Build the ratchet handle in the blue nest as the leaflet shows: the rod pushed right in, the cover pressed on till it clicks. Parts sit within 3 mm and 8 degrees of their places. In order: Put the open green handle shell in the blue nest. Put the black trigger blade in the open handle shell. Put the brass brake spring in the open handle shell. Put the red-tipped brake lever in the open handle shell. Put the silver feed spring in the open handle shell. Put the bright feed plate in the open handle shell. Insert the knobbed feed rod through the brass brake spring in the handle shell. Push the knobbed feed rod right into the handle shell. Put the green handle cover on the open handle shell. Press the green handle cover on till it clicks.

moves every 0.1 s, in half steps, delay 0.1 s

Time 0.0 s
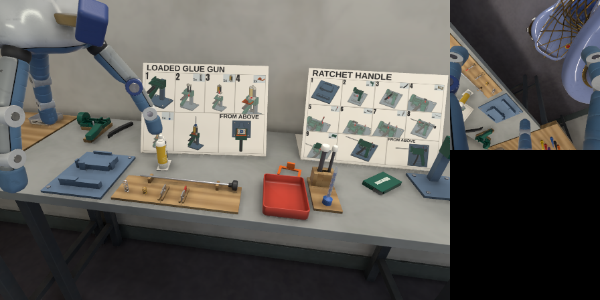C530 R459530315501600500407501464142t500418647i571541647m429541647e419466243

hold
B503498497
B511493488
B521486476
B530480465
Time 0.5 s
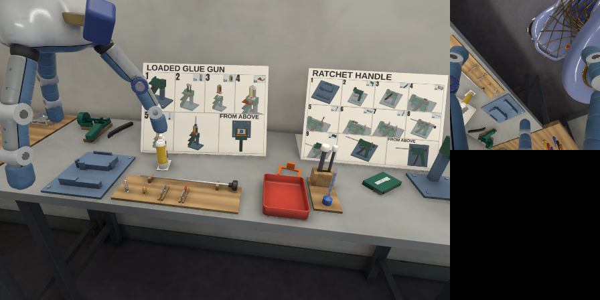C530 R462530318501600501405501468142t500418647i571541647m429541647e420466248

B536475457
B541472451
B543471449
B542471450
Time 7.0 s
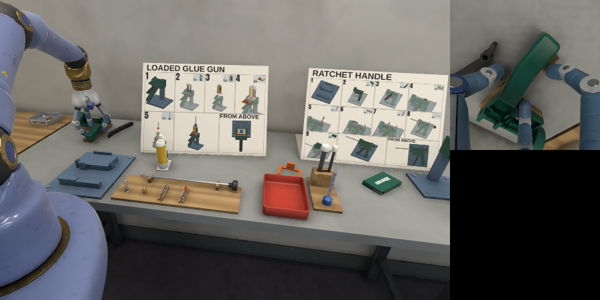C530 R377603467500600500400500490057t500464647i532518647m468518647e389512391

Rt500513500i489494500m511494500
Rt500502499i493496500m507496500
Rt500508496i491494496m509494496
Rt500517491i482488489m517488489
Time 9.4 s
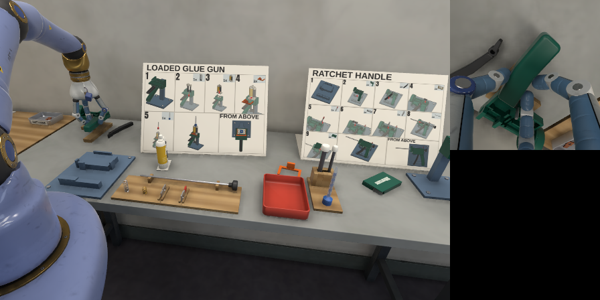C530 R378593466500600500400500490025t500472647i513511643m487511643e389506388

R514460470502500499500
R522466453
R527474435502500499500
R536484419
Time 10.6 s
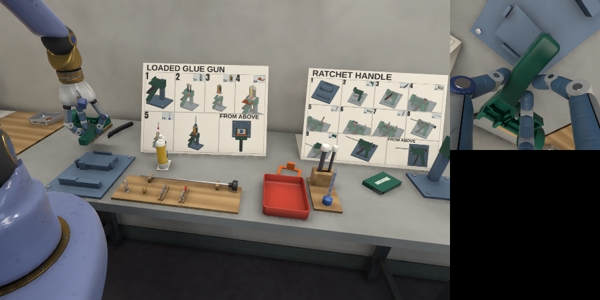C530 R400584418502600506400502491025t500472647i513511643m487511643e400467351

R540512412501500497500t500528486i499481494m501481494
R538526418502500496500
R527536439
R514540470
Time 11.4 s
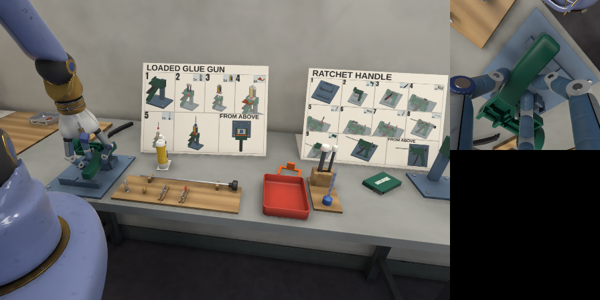C530 R410593397503600508400504491025t500471647i513511643m487511643e404464346

hold
hold
R495506503493498504500
R492512505488498510500
R493518504489498512500
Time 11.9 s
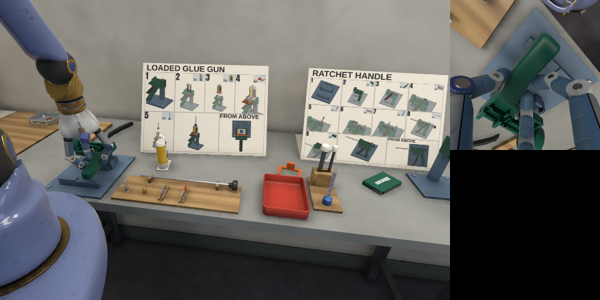C530 R410594398501600505400502491025t500471647i513511643m487511643e405465350

R497516502492498510500t500529485i500481495
R501512502
R505508504500500500500
R504506502504500495500
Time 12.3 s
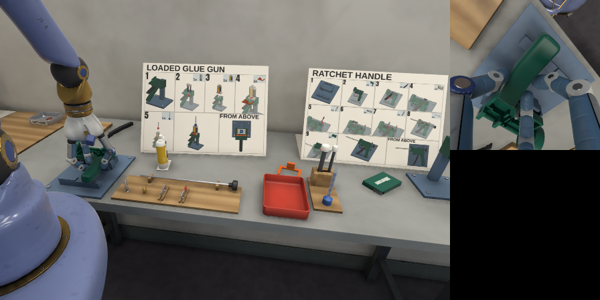C530 R409598398496600499401496490025t500472646i513511643m487511643e405467355

R500508500506500491500
R499510498508500490500
R499510498508500490500
hold
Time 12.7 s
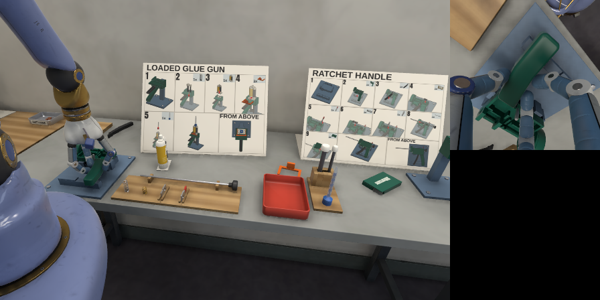C530 R409600398502600504401502490026t500471646i513511643m487511643e402467354

hold
hold
R500506500t500516494i498492498m501492498
Rt500499500i499500500m501500500
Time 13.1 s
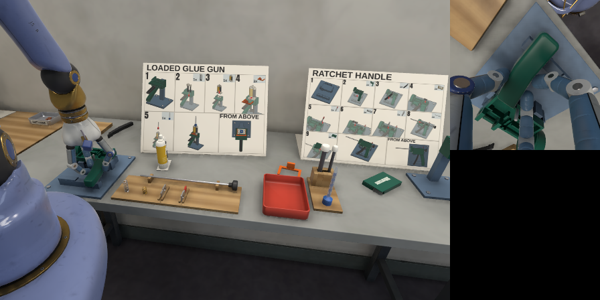C530 R409600398503600505401504490026t500471647i513511643m487510643e402467354

R501504502i501500500m499500500
Rt500499500i502501500m498501500
Rt500499499i503501500m497501500
Rt500498500i504501501m496501501
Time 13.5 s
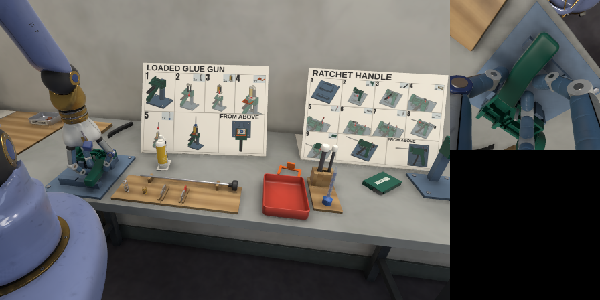C530 R409600399504600505401504490030t500468647i514512643m486512642e402467354

Rt500495500i513505503m487505503
Ri514505503m486505503
Rt500498500
Rt500502500m494502502
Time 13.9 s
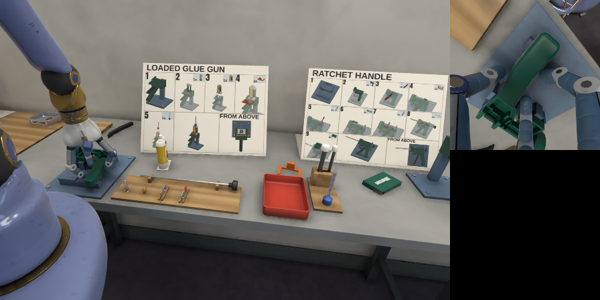C530 R409600399504600505401504490050t500463647i527517646m474516645e401468354

hold
hold
hold
R504496500494500513500
R510492501489498526500t500505499i495497499m506496498
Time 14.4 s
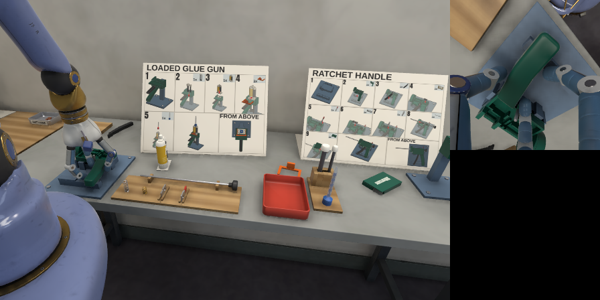C530 R409600398500600503401501489051t500466647i529517646m471517647e404467355

R508492502493498522500t500503500i499499501m502498500
Rt500507500i495497501m506496500
R500498500t500511501i492495501m498501501
Rt500505499i494496498m506496498
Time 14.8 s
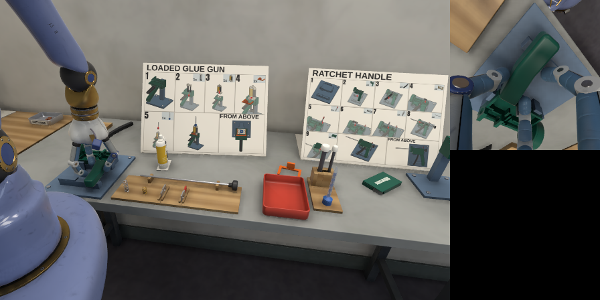C530 R410599398491600500401491489041t500472647i525515647m475515647e410467356

Rt500511494i485490492m517490492
Rt500518490i476483485m527483485
Rt500521490
Rt500525489i484485490m516485490
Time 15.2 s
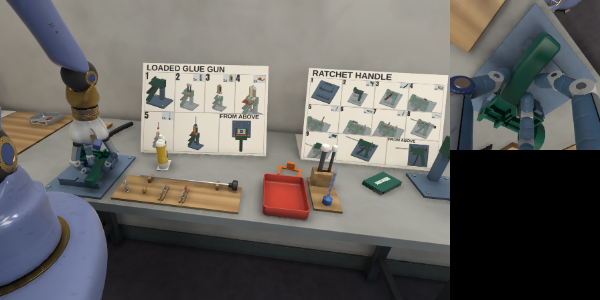C530 R410599399491600500401491489025t500472646i512512642m489512641e410467356

Rt500526488i491486493m508485494
Rt500524489i492485494m506484494
Ri493484494m506483494
hold
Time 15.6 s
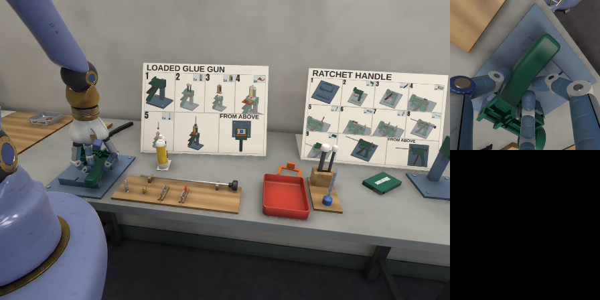C530 R410599399491600500401491489024t500472646i511512642m489512642e410467356

Ri494483493m506482493
R497498499500504500500
R496500500499506498500i495483494m504481494
R497502499500504496500
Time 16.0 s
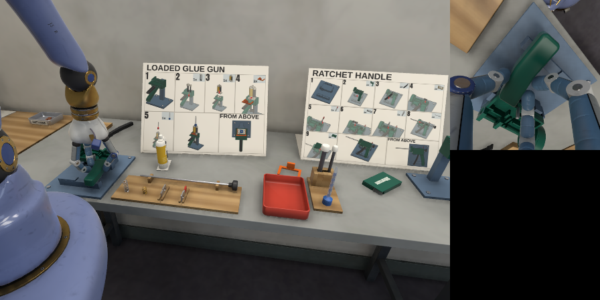C530 R410599399491600500401491491024t500472646i512511642m489511642e409467356

R497502499501502490500t500525488i496483494m503481494
R497502499501500487500
R497504499500498488500t500526488i497483494m502481494
R500502500500500493500i498483495m501481495
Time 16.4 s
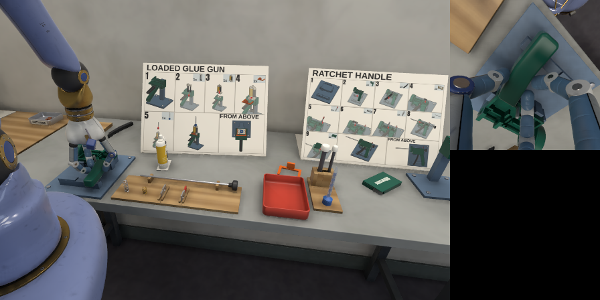C530 R410600398499600500400499491024t500471646i512511643m489511642e404468356

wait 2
Rt500521492i497489497m502488497
Rt500507498i499496499m501496499
Rt500499500i501500500m499500500
Rt500499500i501500500m499500500
Rt500498500i502500500m498500500
Rt500498500i503500500m497500500
